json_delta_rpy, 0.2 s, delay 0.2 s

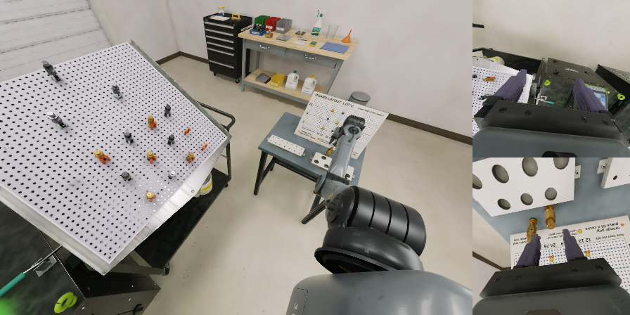R 12 -908 929, -2 -34 -94, 100 -6 0, 45. L 383 261 1338, 0 0 -100, 0 100 0, 94. Base. Head -60 52. Camera 198 -65 1611, 31 -53 -79, -86 -51 0

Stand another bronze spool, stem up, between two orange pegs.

{}
